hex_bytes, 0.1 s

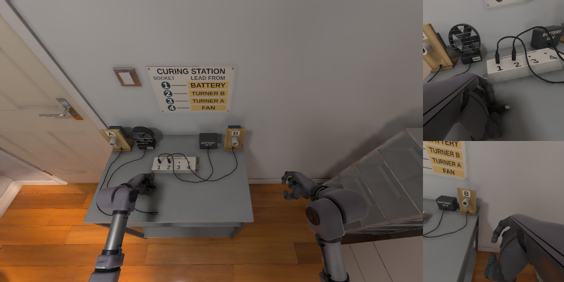R 278 624 222, -41 91 3, 27 9 96, 11, tips 15 28 108, 23 65 110, 5 43 74, -11 40 66, -27 37 60. L -299 800 292, 41 91 0, 19 -9 -98, 11, tips 16 -28 108, 22 -64 109, 5 -44 74, -11 -40 66, -27 -38 60. Base. Head 0 54. Camera 1603, 0 81 58, 100 0 0

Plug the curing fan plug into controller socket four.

800800800800800800E2D8008008008008008008008008008008008008008008007FD7FB815800800800E29800800800800800800800800800800800800800800800800800800800800
